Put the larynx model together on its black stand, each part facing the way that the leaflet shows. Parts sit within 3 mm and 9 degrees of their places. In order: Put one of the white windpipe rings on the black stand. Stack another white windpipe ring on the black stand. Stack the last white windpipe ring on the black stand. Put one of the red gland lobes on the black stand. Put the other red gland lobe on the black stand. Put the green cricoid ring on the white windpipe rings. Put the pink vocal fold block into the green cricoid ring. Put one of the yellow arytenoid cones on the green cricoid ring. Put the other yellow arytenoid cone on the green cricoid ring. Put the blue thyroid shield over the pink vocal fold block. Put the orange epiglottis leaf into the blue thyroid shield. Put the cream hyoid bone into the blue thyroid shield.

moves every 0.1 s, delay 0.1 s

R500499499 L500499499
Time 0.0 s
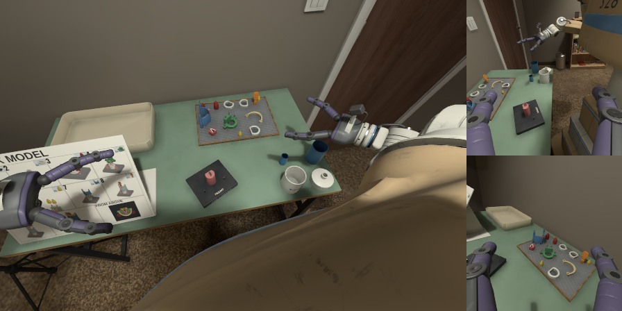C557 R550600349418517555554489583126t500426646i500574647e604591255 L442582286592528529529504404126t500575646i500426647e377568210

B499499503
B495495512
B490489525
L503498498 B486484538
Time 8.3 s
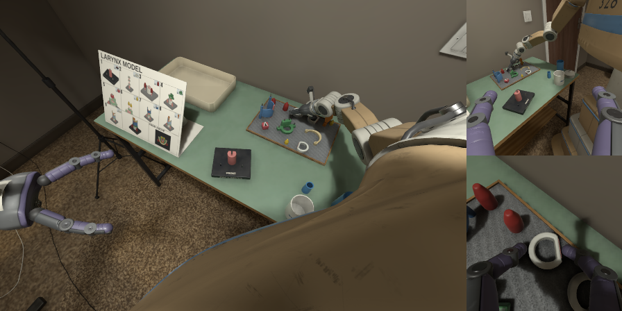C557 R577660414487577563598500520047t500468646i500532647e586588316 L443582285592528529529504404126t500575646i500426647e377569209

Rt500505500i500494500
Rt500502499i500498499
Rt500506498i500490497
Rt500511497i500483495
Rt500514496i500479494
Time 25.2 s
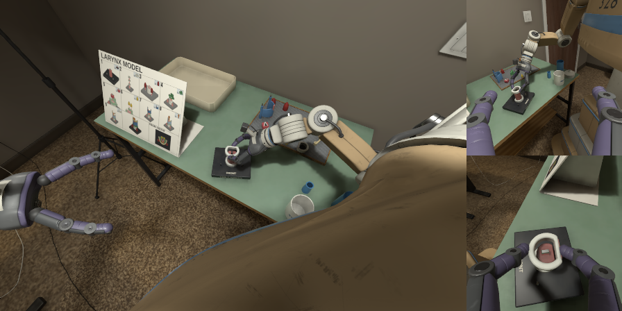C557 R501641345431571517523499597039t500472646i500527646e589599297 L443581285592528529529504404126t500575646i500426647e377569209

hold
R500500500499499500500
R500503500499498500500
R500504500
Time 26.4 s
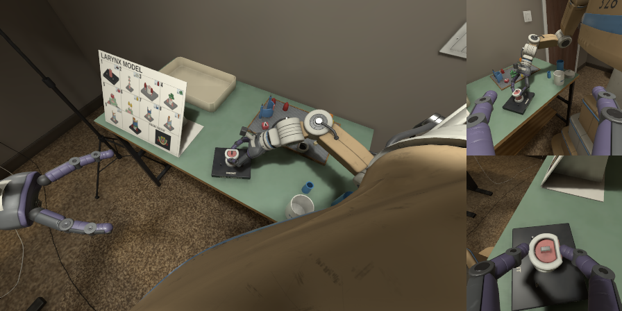C557 R501646346431571515522501598038t500473646i500527646e587599297 L443582285592528529529504404126t500575646i500426647e377569209

R500505499
R500504499
R500504499
R500505499
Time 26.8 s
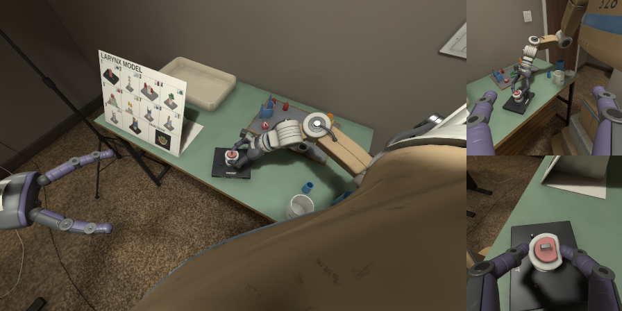C557 R501649346431571515522500598038t500473646i500527646e587600296 L443581285592528529529504404126t500575646i500426647e377569209

R500505499
R501505499i500481495
R501505499
R500505499
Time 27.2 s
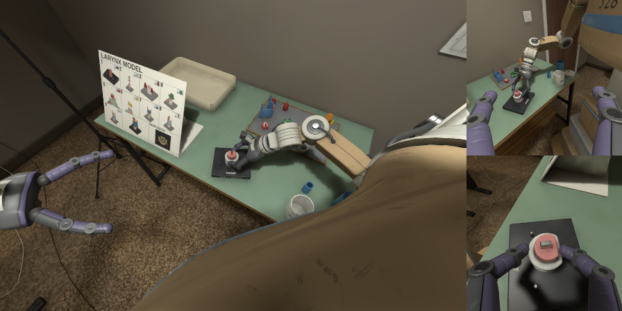C557 R501651346431571515522501598038t500473646i500527646e586600295 L443581285592528529529504404126t500575646i500426647e377569209

R500504499
R501504499
R501503499
hold
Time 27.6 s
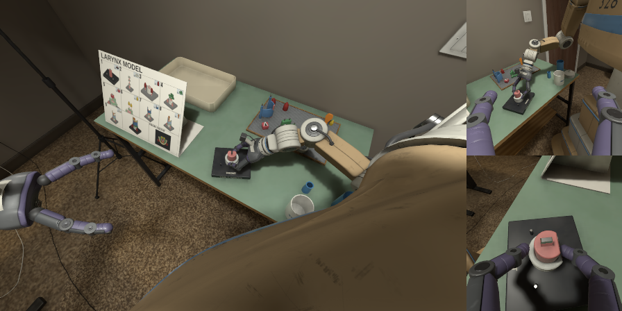C557 R501654346431571515522501598039t500473646i500528646e586601295 L443581285592528529529504404126t500575646i500426647e377569209

hold
R500499499t500511497i500484496
Rt500504499i500494499
R500498499t500499500i500501500
Rt500497500i500503500
Rt500495500i500504500
Rt500494500i500505500
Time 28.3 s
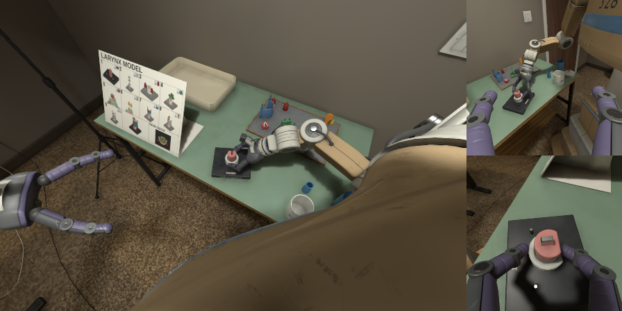C557 R501654346431571515522501598042t500471646i500530646e586601295 L443582285592528529529504404126t500575646i500426647e377569209

hold
hold
Ri500501500
hold
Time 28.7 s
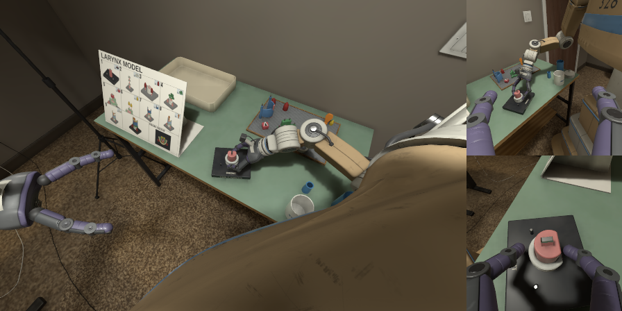C557 R501654346431571515522501598053t500465646i500534646e586601295 L443581285592528529529504404126t500575646i500426647e377569209

hold
R501486499t500494500i500506500
R502473500
R510467502500501499500
R519471504500502499500
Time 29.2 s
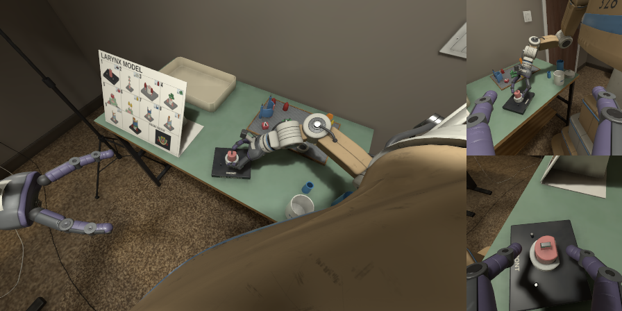C557 R502647346431571515522500598062t500460646i500539646e587600296 L443581285592527529529504404126t500575646i500426647e377569209

R533486508499503499500
R544499511499504499500
R550506512499504499500
R551508512500504499500
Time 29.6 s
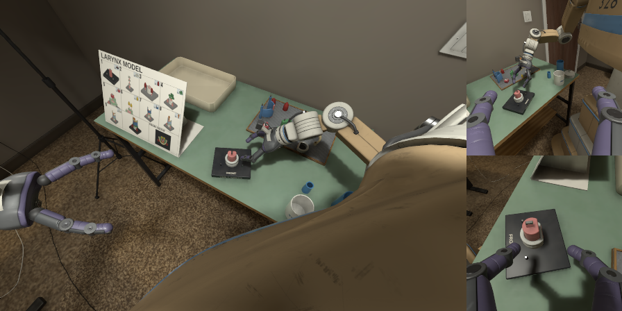C557 R516643350434573518527501596064t500459646i500540646e596595296 L443581285592527529529504404126t500575646i500426647e377569209

R551509513500505498500
R551508513500505498500
R550507512500505498500
R550508512500505498500
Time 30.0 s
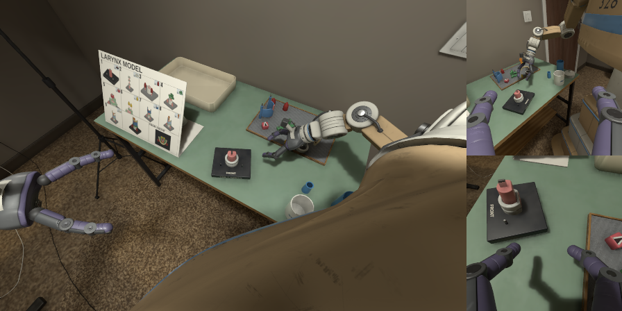C557 R537647356436574522533501594064t500459646i500540646e605589293 L443581285592528529529504404126t500575646i500426647e377569209

R550508512499505498500
R550508512499505499500
R551507513500505498500
R549507512500504498500
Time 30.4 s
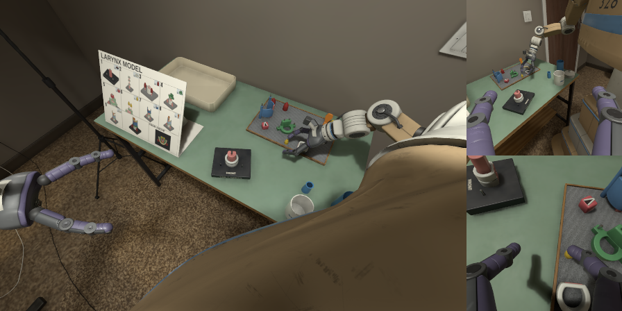C557 R558651361439575525539501592064t500459646i500540646e611584293 L443581285592528529529504404126t500575646i500426647e377569209

R541506510500504498500
R531504507
R517501503500502499500
hold
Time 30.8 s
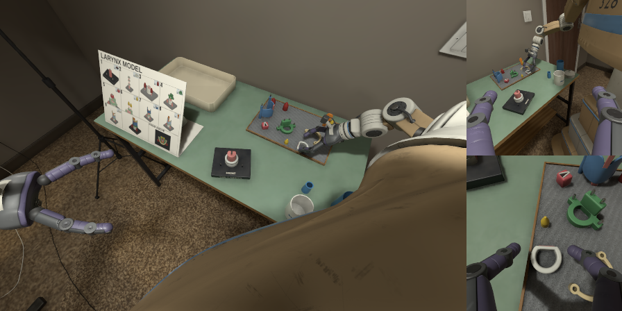C557 R574653365442576528543501590064t500459646i500540646e614579295 L443581285592528529529504404126t500575646i500426647e377569209

R500499499
hold
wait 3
R499498498
R498498498
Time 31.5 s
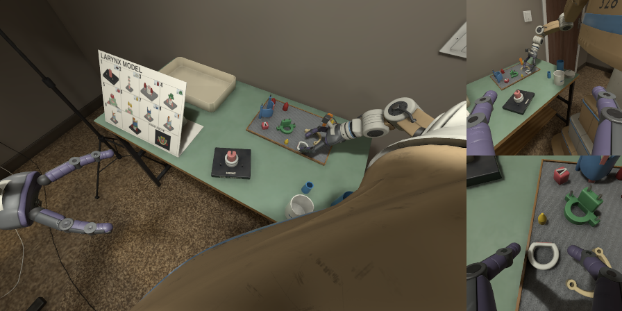C557 R574653366442577528544501590064t500459646i500540646e614579296 L443581285592528529529504404126t500575646i500426647e377568209

hold
hold
hold
R500504499
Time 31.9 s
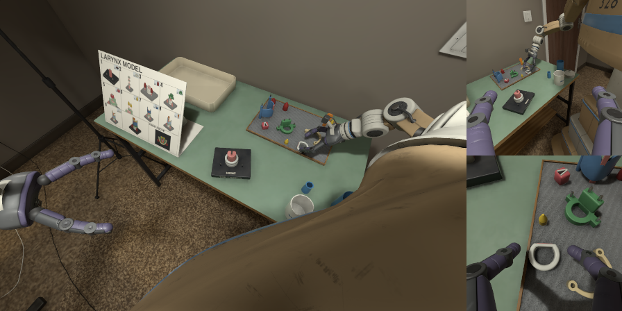C557 R574653365442577528544501590064t500459646i500540646e614579296 L443581285592528529529504404126t500575646i500426647e377568209

R501509499
R501511499
R500511498
R500510498
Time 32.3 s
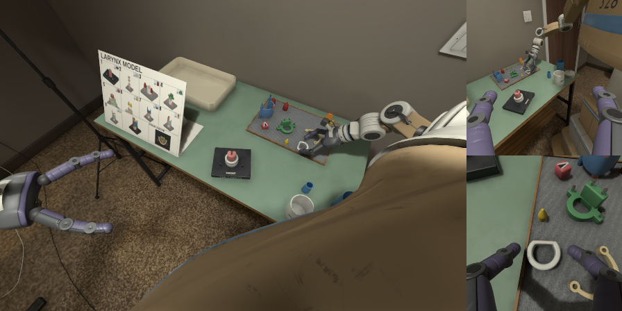C557 R574657366442576528544501590064t500459646i500540646e613580297 L443581285592528529529504404126t500575646i500426647e377568209

R500508498
hold
hold
hold
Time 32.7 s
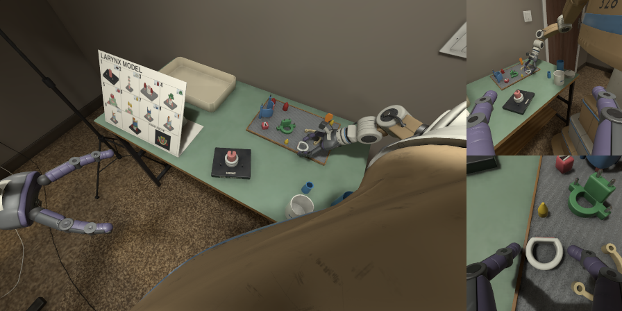C557 R574661365442576528544501590064t500459646i500540646e611581298 L443581285592528529529504404126t500575646i500426647e377569209

Rt500505500i500495500
hold
Rt500505500
Rt500505500i500495500
Rt500505500i500495500
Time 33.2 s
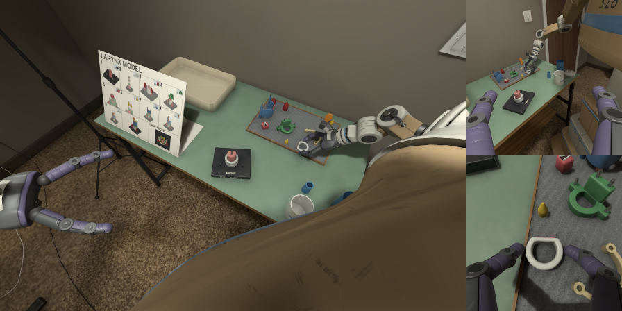C557 R574661365442577528544501590055t500464646i500536646e611581298 L443581285592528529529504404126t500575646i500426647e377568209

Rt500505500i500495500
Rt500500501i500499500
Rt500504499i500492499
Rt500510498i500485497
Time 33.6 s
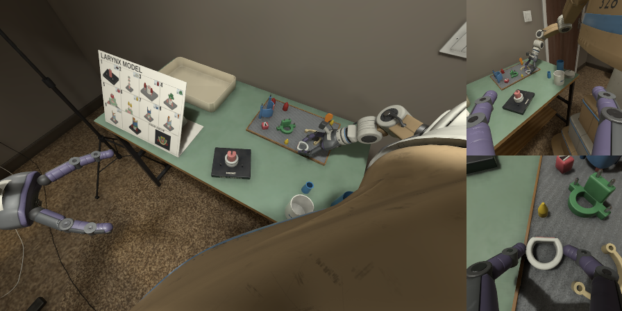C557 R574661365442577528544501590050t500467646i500533647e611581298 L443581285592528529529504404126t500575646i500426647e377568209

R500499499t500514496i500480495
R499491499
R497477499500501499500t500515497i500480495
R487472500500505499500t500514497
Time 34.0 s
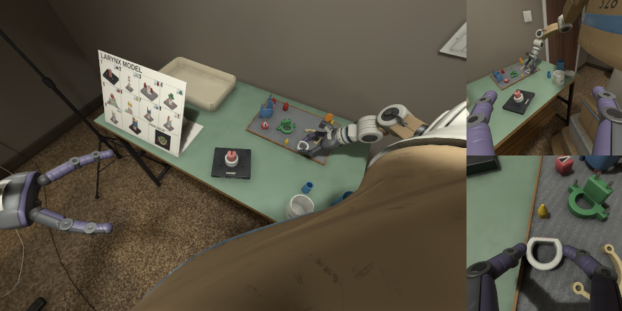C557 R574659365442577528544501590047t500469646i500532646e612581297 L443581285592528529529504404126t500575646i500426647e377568209

R470476502500512500500
R458482504500517501500
R453484504500519500500
R452485505501519500500
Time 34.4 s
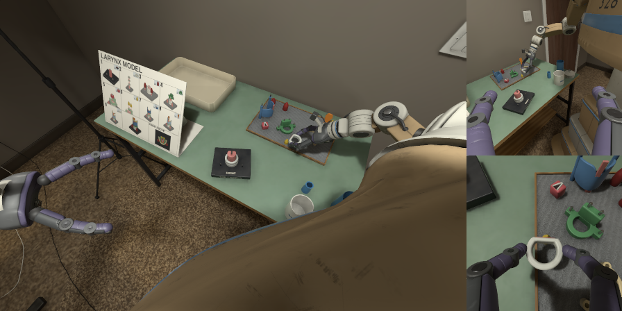C557 R561650367449577537559501580047t500469646i500532646e611585290 L443581285592528529529504404126t500575646i500426647e377568209

R452486505501519501500
R452487504500519501500
R452486504500519500500
R452486505500519500500
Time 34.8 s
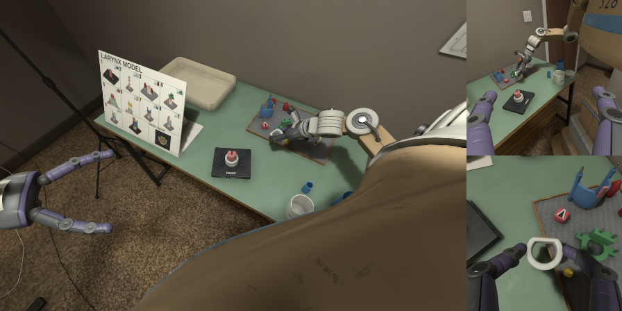C557 R542645370460577550579501562047t500469646i500532646e601595287 L443581285592528529529504404126t500575646i500426647e377568209

R452486505501519500500
R453487504501519500500
R453487503500519500500e474502524
R453487502499518500500e483489547
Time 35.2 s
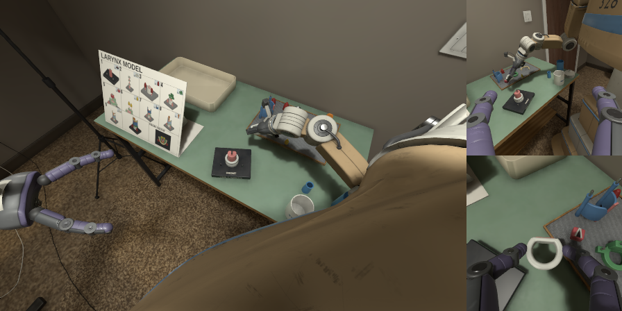C557 R522640372475577559592501538047t500469646i500532646e584603289 L443582285592528529529504404126t500575646i500426647e377568209

R454488502500519500500e480480563
R456489503500519500500e466478560
R456489503500519500500
R457487503500517500500
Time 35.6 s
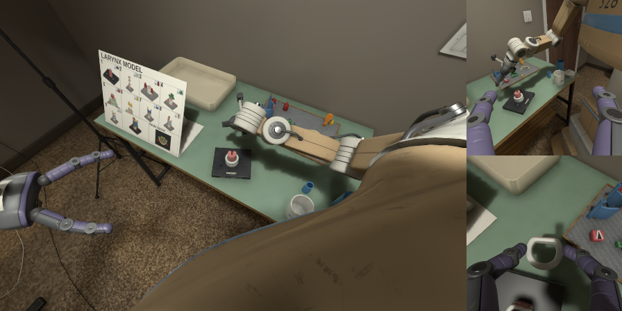C557 R504635374492577563599501511046t500469646i500532646e574597310 L443582285592528529529504404126t500575646i500426647e377569209

R464489501500513500500
R476492499500508500500
R489495499
hold
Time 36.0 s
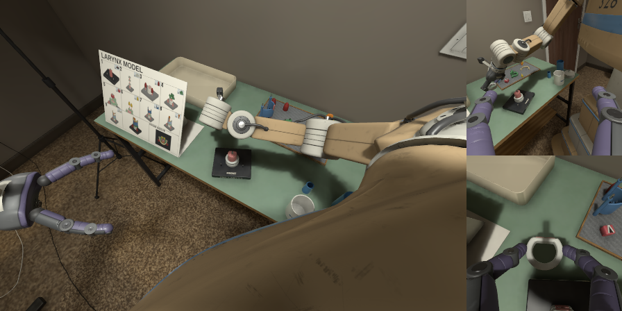C557 R492632375504577564600500494046t500469646i500532646e556591320 L443582285592527529529504404126t500575646i500426647e378569209

hold
hold
hold
hold
R502499500
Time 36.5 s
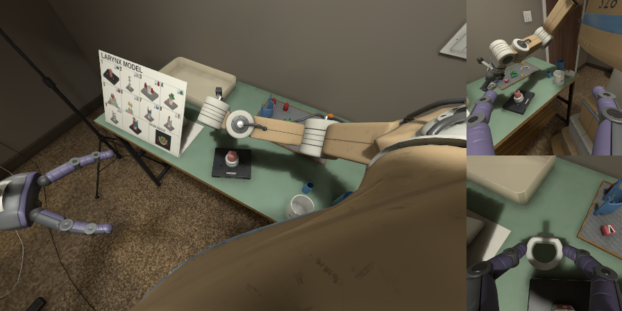C557 R491632375503577564600500494046t500469646i500532646e555591320 L443582285592527529529504404126t500575646i500426647e377569209

R503499500
hold
hold
hold
B496501500
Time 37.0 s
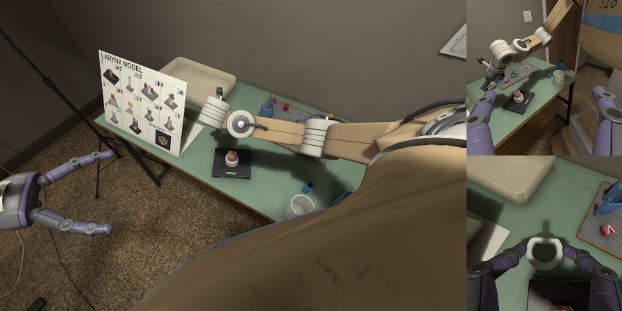C557 R492632375503577564600500495046t500469646i500532646e555591320 L443582285592527529529504404126t500575646i500426647e377569209

B484504500
B469508500
B455511500
B448513500
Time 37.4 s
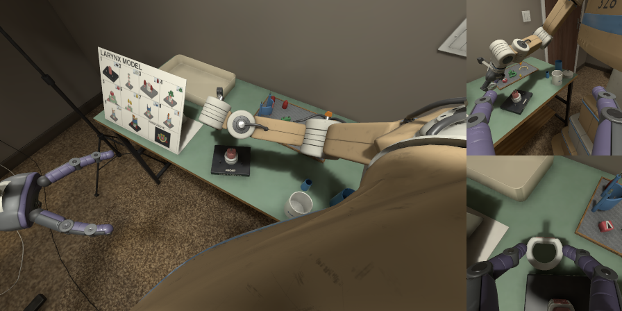C558 R492633374503577563600500494046t500469646i500532646e557591318 L443582284592528529529504404126t500575646i500426647e378569206

B447513500
B455511501
B467508501
B485504500
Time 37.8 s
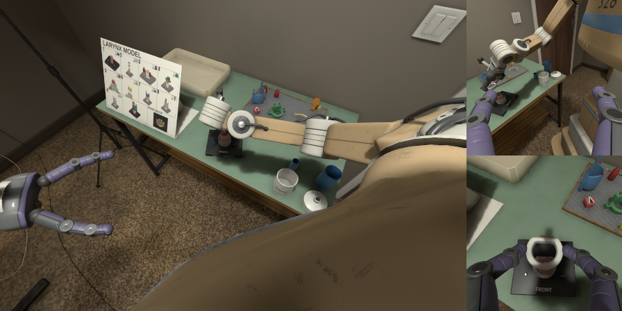C557 R492632376503577564600500495046t500469646i500532646e555591322 L443582285592527529529505404126t500575646i500426647e377569210

hold
hold
hold
hold
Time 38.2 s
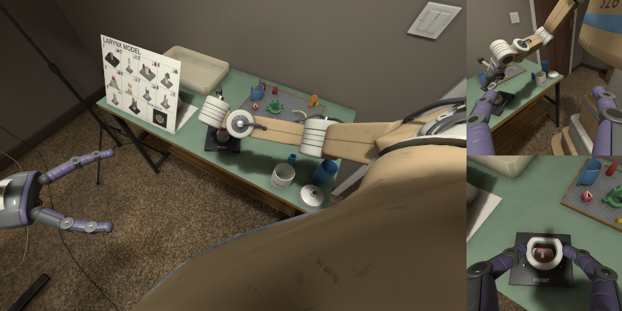C557 R492633376503577564600500495046t500469646i500532646e555591320 L443582286592527529529504404126t500575646i500426647e378569209

hold
hold
hold
hold
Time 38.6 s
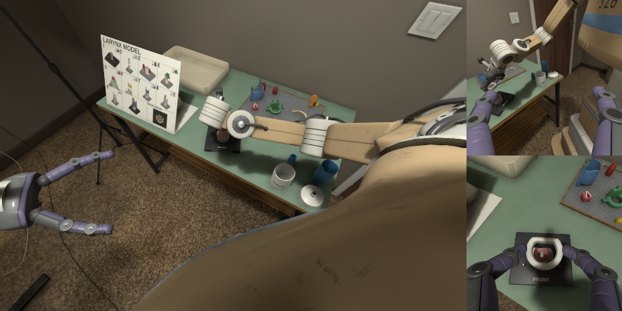C557 R492632375503577564600500495046t500469646i500532646e555591321 L443582285592527529529505404126t500575646i500426647e377569209

hold
hold
R500508500499499500500
R499517501499498501500
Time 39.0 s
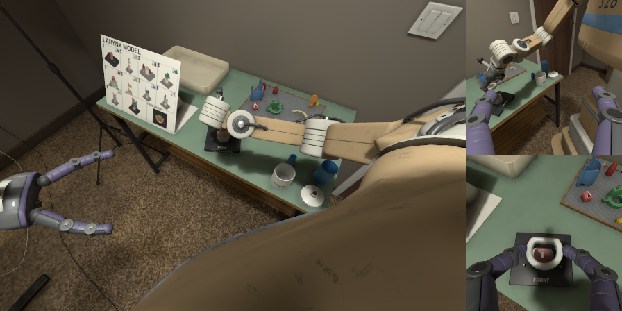C557 R492632375503577564600500495046t500469646i500532646e555591320 L443582285592527529529504404126t500575646i500426647e377569209

R499521501
R501517500e494506492
R501510500
hold
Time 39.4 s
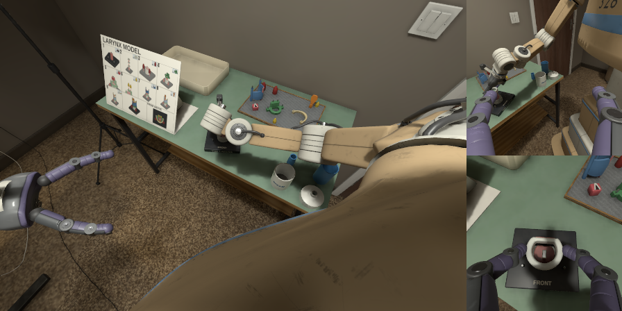C557 R491640376502578563600501496046t500469646i500532646e554593318 L443582285592528529529504404126t500575646i500426647e377569209

R501499499
hold
hold
R501500500
R501502499500500499500
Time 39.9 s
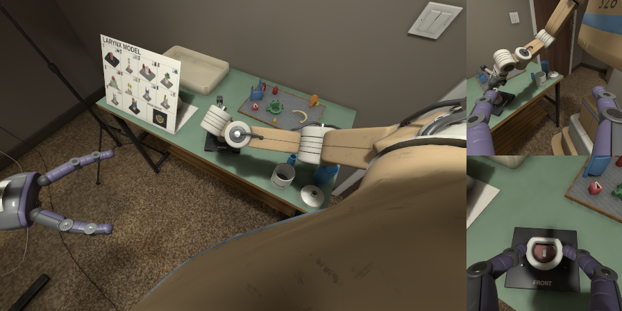C557 R491641376501578563600501496046t500469646i500532646e554593317 L443582285592527529529504404126t500575646i500426647e377569209

R501504499
R501504499
R501504499
R501505499
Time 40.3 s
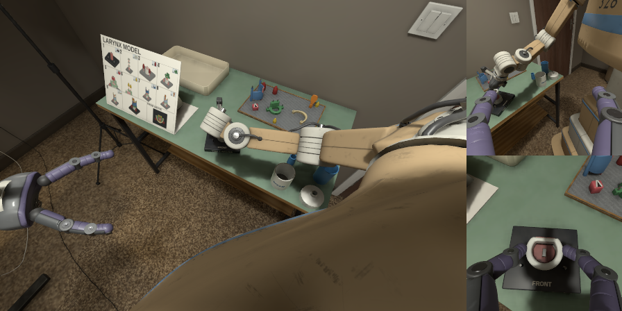C557 R491643376502578563600500496046t500469646i500532646e553594317 L443582285592527529529504404126t500575646i500426647e377569209

R501505499
R501505499
R501504499
R501504499
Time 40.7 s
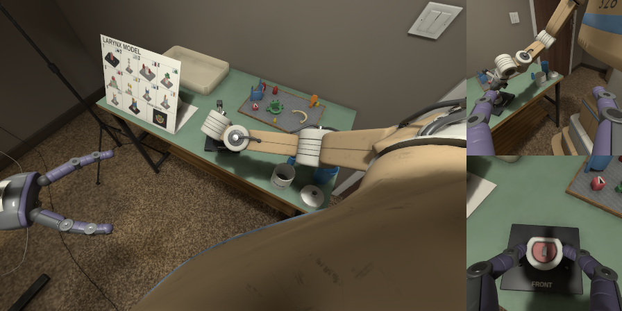C557 R491646376502578563600500496046t500469646i500532646e553594316 L443582285592527529529504404126t500575646i500426647e377569209

R501504499
R501505500
R501505500
R501505500
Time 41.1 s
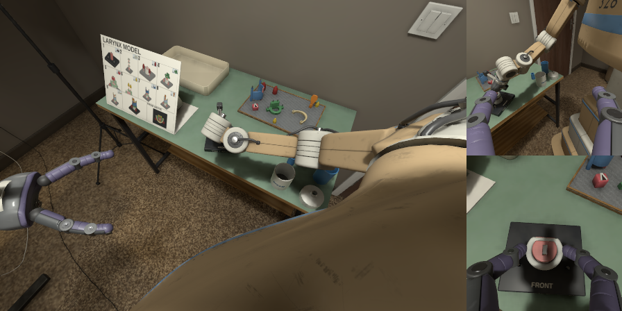C557 R491648376502578563600500496046t500469646i500532646e552595315 L443582285592527529529504404126t500575646i500426647e377569209

R501504499
hold
hold
R501499499
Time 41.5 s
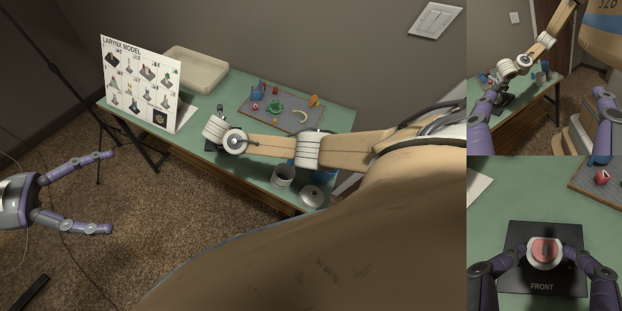C557 R491650376502578563600500496046t500469646i500532646e552595314 L443582285592527529529504404126t500575646i500426647e377569209

hold
Rt500511497i500484496
Rt500504499i500494499
R502498500t500499500i500501500
R502497500t500497500i500503500
R501496499t500495500i500505500
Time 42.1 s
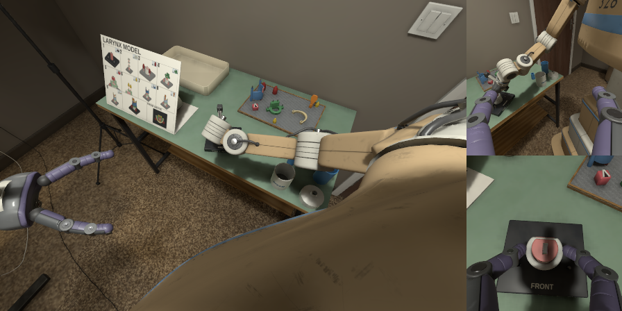C557 R491650376502578563600500496049t500468646i500532646e552595314 L443582285592527529529504404126t500575646i500426647e377569209

R501489499t500494500i500506500
R501482499i500504500
R501479500t500498500
R501481500
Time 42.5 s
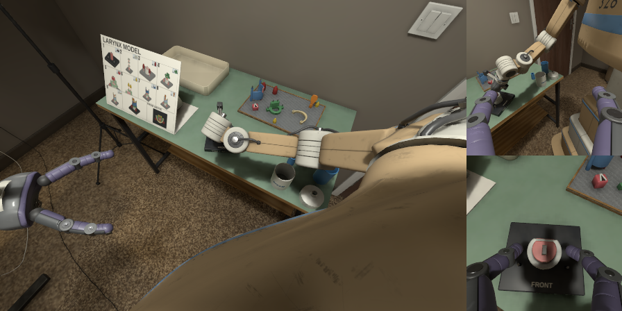C557 R491646376502578563600500496060t500462646i500538646e553595315 L443582285592527529529504404126t500575646i500426647e377569209

R501487500
hold
hold
R501499499
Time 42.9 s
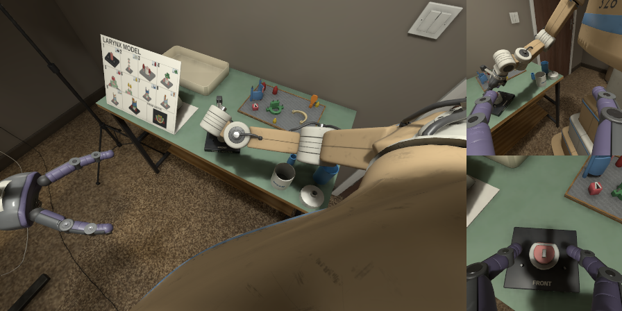C557 R491641376502578563600500496061t500461646i500538646e553593317 L443582285592527529529504404126t500575646i500426647e377569209

R502497499t500505500i500495500
R508488500t500502500i500498500
R517478503t500505499i500492499
R534481507t500505500i500495500
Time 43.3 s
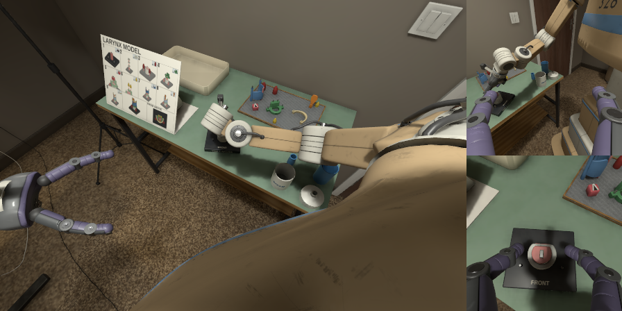C557 R493638376502578563600500497055t500464646i500536646e554593317 L443582285592527529529504404126t500575646i500426647e378569209

R549491509501501500500
R557498511t500504501i500496501
R557499511502502500500t500504500i500496500
R557500510t500502500i500497500
